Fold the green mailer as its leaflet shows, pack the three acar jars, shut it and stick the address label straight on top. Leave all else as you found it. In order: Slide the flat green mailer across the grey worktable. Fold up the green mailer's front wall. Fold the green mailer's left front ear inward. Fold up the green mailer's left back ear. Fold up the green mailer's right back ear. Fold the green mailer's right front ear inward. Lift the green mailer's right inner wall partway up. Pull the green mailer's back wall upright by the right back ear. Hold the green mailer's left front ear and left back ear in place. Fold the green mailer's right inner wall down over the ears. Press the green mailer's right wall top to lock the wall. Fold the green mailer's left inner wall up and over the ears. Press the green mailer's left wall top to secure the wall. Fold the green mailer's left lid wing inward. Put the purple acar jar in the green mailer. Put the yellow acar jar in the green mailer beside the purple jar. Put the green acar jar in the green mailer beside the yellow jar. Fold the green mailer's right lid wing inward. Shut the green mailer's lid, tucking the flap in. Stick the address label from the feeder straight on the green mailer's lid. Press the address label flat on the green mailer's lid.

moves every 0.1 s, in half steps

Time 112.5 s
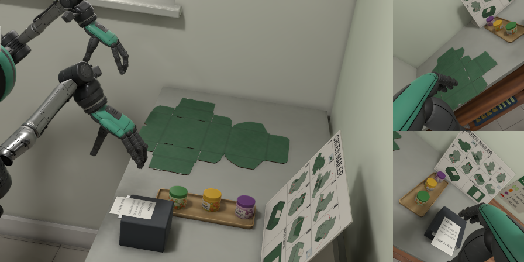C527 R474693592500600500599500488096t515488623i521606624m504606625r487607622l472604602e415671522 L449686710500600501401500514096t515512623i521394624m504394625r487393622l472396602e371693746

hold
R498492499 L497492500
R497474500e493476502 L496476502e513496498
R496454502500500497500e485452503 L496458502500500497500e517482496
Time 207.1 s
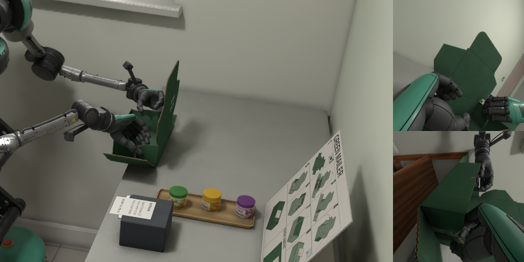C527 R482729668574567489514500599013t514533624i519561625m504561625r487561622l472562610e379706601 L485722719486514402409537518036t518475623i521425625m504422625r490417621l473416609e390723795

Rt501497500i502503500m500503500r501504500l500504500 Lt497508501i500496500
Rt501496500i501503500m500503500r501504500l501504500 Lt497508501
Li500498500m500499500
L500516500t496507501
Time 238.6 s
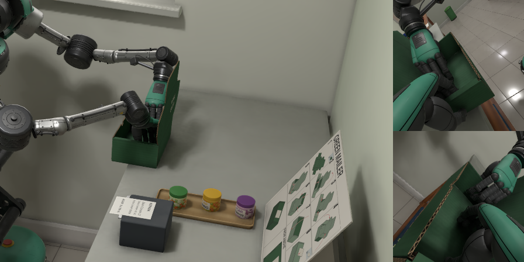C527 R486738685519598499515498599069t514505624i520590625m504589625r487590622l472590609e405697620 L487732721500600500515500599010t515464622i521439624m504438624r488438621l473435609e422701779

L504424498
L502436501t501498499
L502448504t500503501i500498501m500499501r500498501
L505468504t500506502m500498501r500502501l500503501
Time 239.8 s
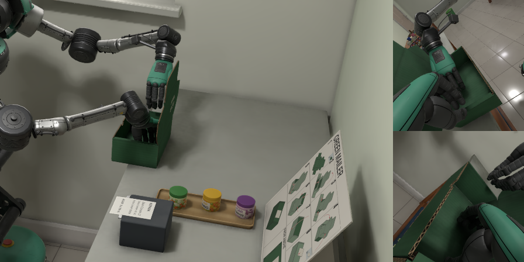C527 R486738685519598499515498599069t514505624i520590625m504589625r487590622l472590609e405697620 L488717721500600500515500599002t515462624i521445625m504446625r488448622l472447610e425696779

Lt500495500i500505500
Lt500496499i500502499
Lt501484494i500508497m501505498
Lt503473488i499515494m501507497
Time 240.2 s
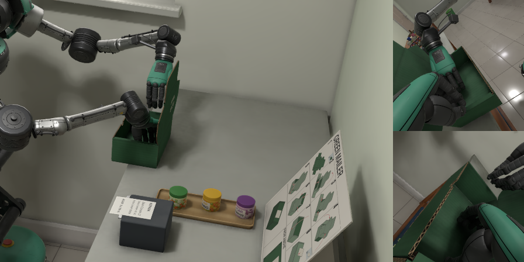C527 R486738685519598499515498599069t514505624i520590625m504589625r487590622l472590609e405697620 L488717721500600500515500599000t515457624i521448625m504450625r488449622l472447610e425696779

Lt503476489i499514494m501506497
Lt502486494i498510496m500503498
Lt500497498i499505498m500501499
L503506500t500501500i499502499m499500500
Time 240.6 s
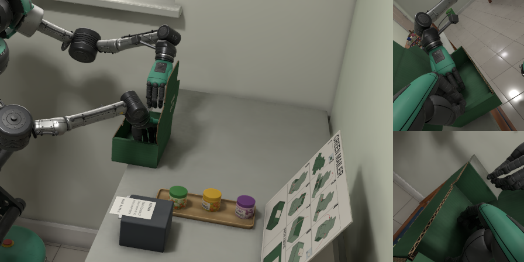C527 R486738685519598499515498599069t514505624i520590625m504589625r487590622l472590609e405697620 L488717721500600500515500599000t515456623i522448626m504451625r488449622l472447610e425696779

L503514500
L503522500t500499499
L503526500
L503526500m501500500
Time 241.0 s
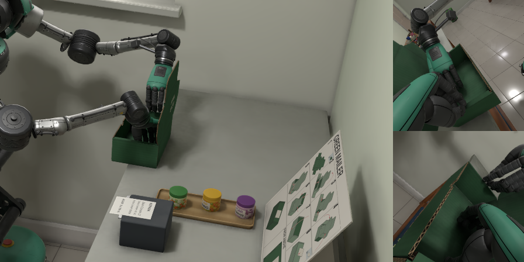C527 R486738685519598499515498599069t514506624i520590625m504589625r487590622l472590609e405697620 L488720721500600500514500599000t515458623i521448625m504451624r488449622l472447610e424697779

L503524500m501500500e496504507
L503528503
Lt500496499i500503499m500500502r500504500l500504500
L503516505t500494499i500504499l500503500
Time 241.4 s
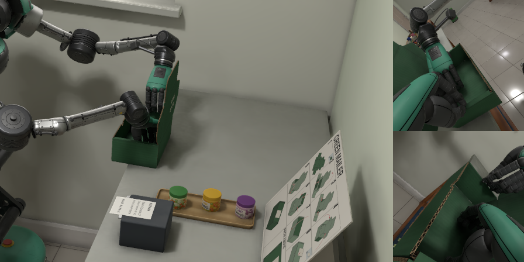C527 R486738684520598499515499599069t514506624i520591625m504589625r487590622l472590609e405697620 L488721720501600499515501599000t515458623i522448625m504454622r488450622l472449610e424697780

L504490511t500498500i500501500m500496503r499500500l500499500
L504470514t500503500i500497500m500491502r499493501l499494500
L504470508t500506501i500494501r500494499l500493500
Li500495500m500493501r501494499l500495500
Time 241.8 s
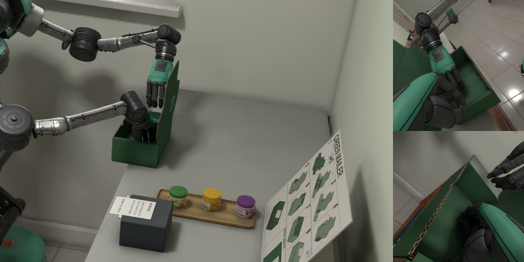C527 R486738685519598499515498599069t514505624i520590625m504589625r487590622l472590609e405697620 L488716722500600500515500599002t515462624i522444626m504445625r487444622l472444610e425695780

Li499498500l500495500
Lt500501500i499500499
L499496507499498502500t500502500i500499500m500498500r500498500l500497500
L485478527495490506500
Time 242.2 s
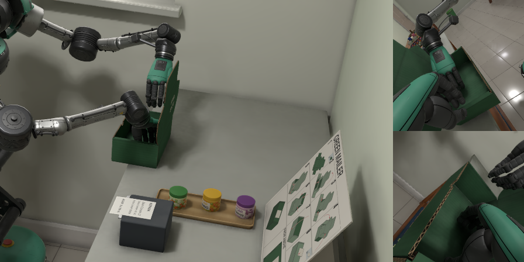C527 R486738685519598499515498599069t514505624i520590625m504589625r487590622l472590609e405697620 L487715723499600499513501599007t515464624i521442626m504442626r488441622l472439610e425695781

L474464546494484510500t500503500i500497500m500498500r500498500l500498500
L476460547491480514500t500502500
L486466538490478515500t500503500i500497500m500497500r500497500l500497500
L500470528489474517500
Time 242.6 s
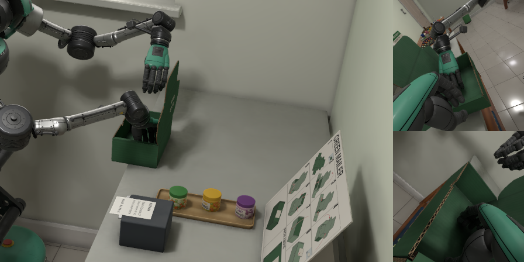C527 R486738685519598499515498599069t514505624i520590625m504589625r487590622l472590609e405697620 L482707732491599492498508600013t515467625i521439626m504439626r488439622l472437610e421697789

L509472523487470518500t500503500i500497500m500497500r500497500l500497500
L517474520486470520500t500503500i500497500m500497500r500497500l500497500
L520476517486470520500i500497500
L524478515486468520500t500503500i500497500m500497500r500497500l500497499
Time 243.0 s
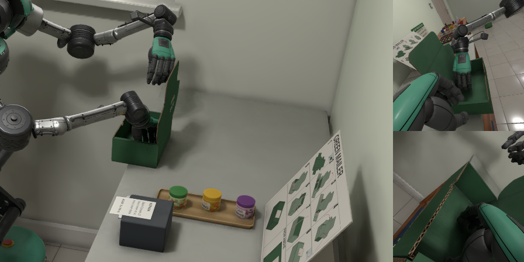C527 R486738685519598499515498599069t514505624i520590625m504589625r487590622l472590609e405697620 L484701735481596479475516595020t515471625i521436626m504436626r488435622l473433610e420697791

L525480514486468520500i500497500r500497500
L527482512486468520500t500504500i500497500m500496500r500496500l500496500
L525482511487468518500
L525482511487468518500t500504500i500496500m500496500r500497500l500496500
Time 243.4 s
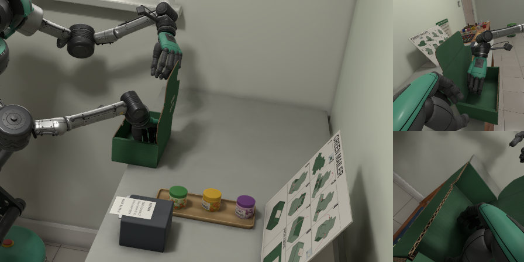C527 R486738685519598499515498599069t514505624i520590625m504589625r487590622l472590609e405697620 L489697737475590465451520585028t514475625i521432626m504432626r488431622l473429609e419697792

L525482511486468520500i500497500m500498500l500498500
L526482509486470520500t501504500i500496500m500497500r500496500l500496500
L526482509486470520500r500497500l500498500
L525482511487468518500t500504500i500496500m500496500r500496500l500496500
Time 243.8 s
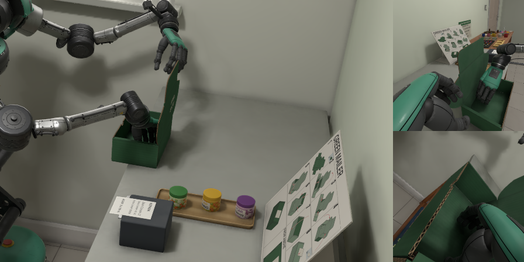C527 R486738685519598499515498599069t514505624i520590625m504589625r487590622l472590609e405697620 L493692739473582450431519570035t515478624i521428626m504428626r488427622l473426609e419697793

L525482511487468518500i500498500r500498500l500498500
L525484511486468520500t500504500i500496500m500496500r500496500l500496500
L526486509486468520500i500498500r500498500
L528488508486468520500t500504500i500496500m500496500r500496500l500496500
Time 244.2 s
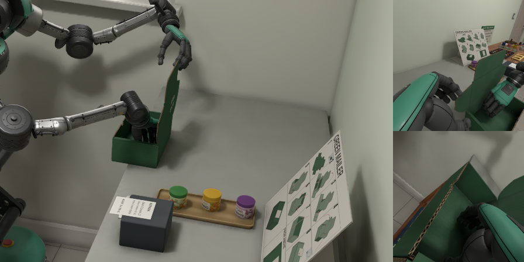C527 R486738685519598499515498599069t514505624i520590625m504589625r487590622l472590609e405697620 L498688740476573436415515550044t515483624i521424626m504424626r488423622l473421609e418698794

L530490507487468518500i500498500m500498500
L533498507487470518500t500504500i500496500m500496500r500496500l500496500
L540508505487472515500m500498500l500498500
L547526500488476514500t500503500i500497500m500497500r500497500l500497500
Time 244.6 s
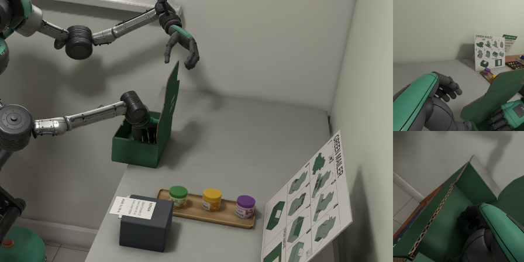C527 R486738685519598499515498599069t514505624i520590625m504589625r487590622l472590609e405697620 L505688741482564425405508530052t515487624i521420626m504420626r488419622l473417609e417699794

L555544497491480514500t500503500i500498500m500498500
L563560493492482512500i500498500m500498500r500498500l500498500
L567566492495484509500i500498500m500498500r500498500
L559560489495488506500l500499500
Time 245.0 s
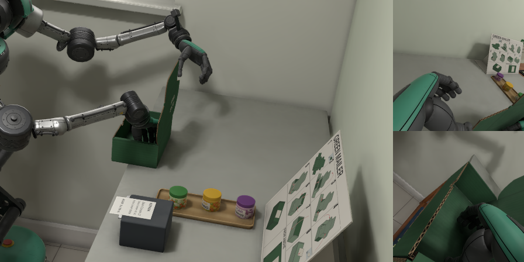C527 R486738685519598499515498599069t514505624i520590625m504589625r487590622l472590609e405697620 L517699740486559420402501518056t515489625i521417626m504417626r488417622l473415609e420699789

L546546486496492505500
L531528479499494502500
L517516467
L503508456
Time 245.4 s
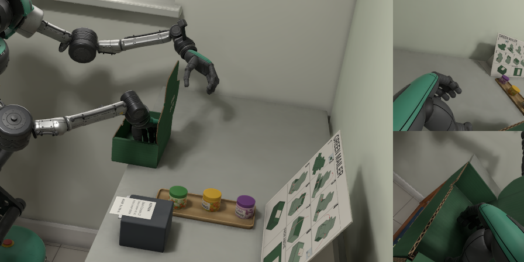C527 R486738685519598499515498599069t514505624i520590625m504589625r487590622l472590609e405697620 L522704734488557419401500515057t515489625i521417626m504417626r488416622l473414609e423698783

L493504452
L481502463
L468502479
L451504496
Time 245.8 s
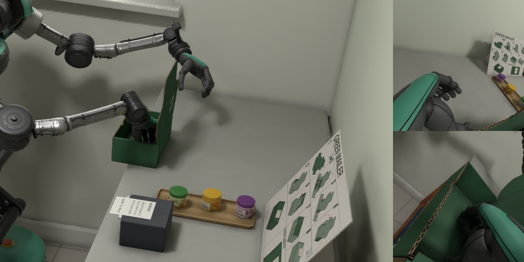C527 R486738685519598499515498599069t514505624i520590625m504589625r487590622l472590609e405697620 L517704728489558419401501514057t515489625i521417626m504417626r488416622l473414609e420703783

L439506501i500501500m500501500r500501500l500501500e455540541
L437508494e455536538
L448506484e465528523
L472504487t501502500
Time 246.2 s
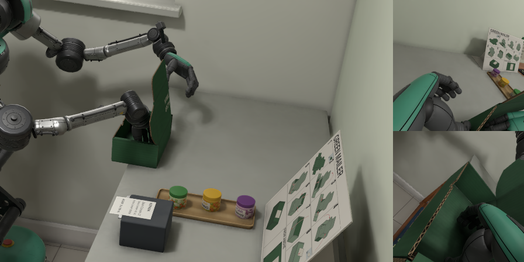C527 R486738685519598499515498599069t514505624i520590625m504589625r487590622l472590609e405697620 L505705727489558419401501514053t513486624i521418626m504418626r488417622l473415609e411710790

Lt502503500
Lt503505500
hold
L498502493t502503501i500502500m500502500r500502500l500502500
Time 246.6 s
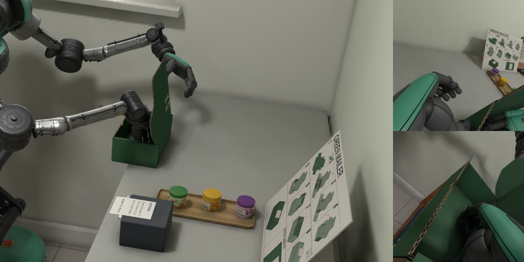C527 R486738685519598499515498599069t514505624i520590625m504589625r487590622l472590609e405697620 L504705727489557419401501515053t514486624i521418626m504418626r488417622l473415609e410711790

L481504479
L470504464t502499501i500503500m500504500r500503500l500503500
L469504456t502496500m500502500r500503500l499503500
L478504452500500503500t502489498i499506499m500504499r500507500l499506500
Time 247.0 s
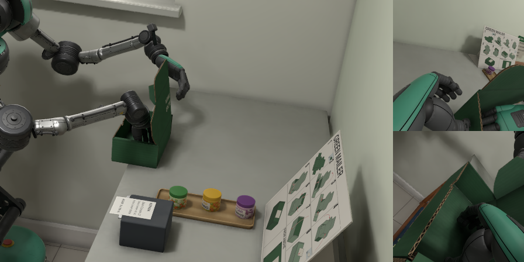C527 R486738685519598499515498599069t514505624i520590625m504589625r487590622l472590609e405697620 L498705720489557419401501515044t514481624i521421626m504421626r488421622l473420609e408713790

L489504451t502479495i499513498m500507498
L498502453t502480495i500513498m500508498r500506500l500506500
L505500460t503477493i500514497m500509498r500505500l500505500
L509498468t503482494i500513497
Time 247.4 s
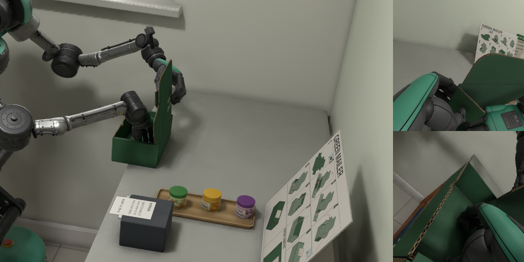C527 R486738685519598499515498599069t514505624i520590625m504589625r487590622l472590609e405697620 L497705711488557419401500515013t515459620i521433624m504430623r488429622l472427609e409714787

L511498475t503484494i500515496m500509498r500505499l500503500
L511496478i500514497m500509499r500504499l500506500
L512496479t502492498i499513497r500504499l500507500
L510498479t502490497m500506500l500506500
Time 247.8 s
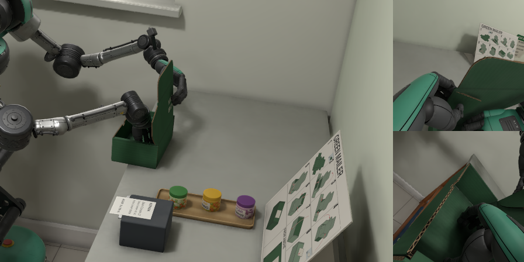C527 R487738685519598498515499599070t515503624i519588625m504589625r487590622l472590609e405697620 L500705709488557419401500514002t514455619i520439624m504436624r488433621l472434609e411713784

L504498483t503488496i500513496m500507499r500502500l500504500
Lt504486495i500514496m500508498r500502500l500504500
L496500486t505486494i500514495
Li499515495m501509497r500503499l500503500
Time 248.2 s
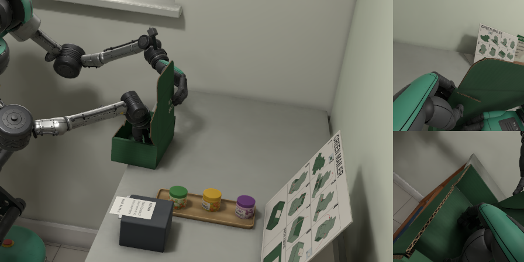C527 R487738684520598498516498599071t515503624i518588625m504589625r487590622l472590609e405697620 L500704708489557419401500514002t513455620i521439624m503437625r487434621l472438609e411713783

Lt505485493m501510496
hold
hold
hold
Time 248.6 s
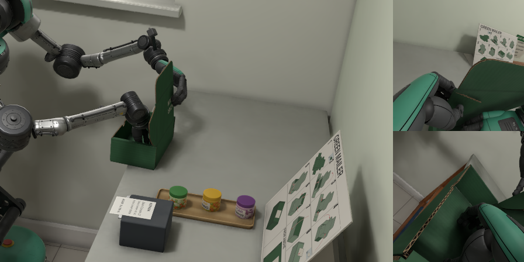C527 R486738684520598499515498599070t515503624i519586625m504589625r487590622l472590609e404697620 L500704707489557419401500514002t513455620i520440624m504437624r487434621l472440609e411713783

L499500492
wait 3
L500500494t506484493i500515494m500511496l500501500
L498502496t504490496i500510497m500507498r500502500
L498502499t501498499i500502499m500502499r500501500l501500500
L499502502t500500499i500499500m501500500r500499500l500499500
L497502503t500501500i500499500m500499500r500499500l500498500
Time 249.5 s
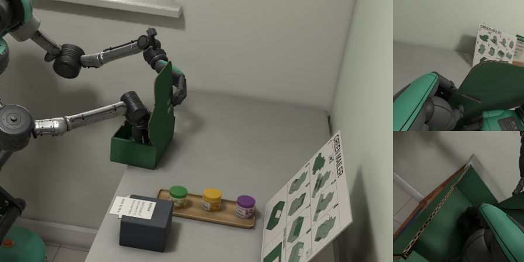C527 R486738684520598499515498599070t515503624i519587625m504589625r487590622l472590609e404697620 L499704707488557419401500514004t513456620i520438625m504436625r487433621l472439609e411713783

L498504509t500499500i500501500l500499500
L497504513t501500500i500501500m500500499l500499500
L497504519t501503500i500497499m500497499r500497499l500496500
L498506524t501516502i500490500m501491499r500490499l500491500
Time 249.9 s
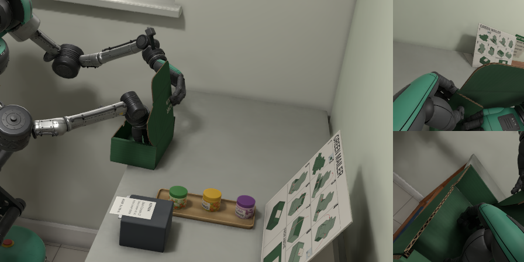C527 R486738684520598499515498599070t515503624i519587625m504589625r487590622l472590609e404697620 L498705709488557419401500515011t513460621i520436625m504432625r487430622l472437610e410714785

L498506530t502513502i500495499m500497499r500496499
L500506537t502519502i500491500m500494500r500493500l500490500
L505504544t502513502i501494500m500496500r500497501
L510502553t501512501i501489500m500490499r500492501l500490500
